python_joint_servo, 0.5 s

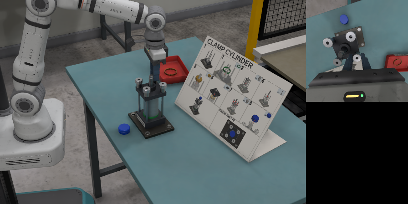R joints 7 11 97 0 73 164, 532 -55 188, -1 0 -100, -16 99 0, 25. Torso joints 390. Camera 336 -1386 1027, 12 81 -58, 99 -14 0
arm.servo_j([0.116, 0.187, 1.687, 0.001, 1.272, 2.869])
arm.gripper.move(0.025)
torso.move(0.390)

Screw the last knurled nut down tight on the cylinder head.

arm.servo_j([0.116, 0.189, 1.686, 0.001, 1.272, 2.882])
arm.gripper.move(0.040)
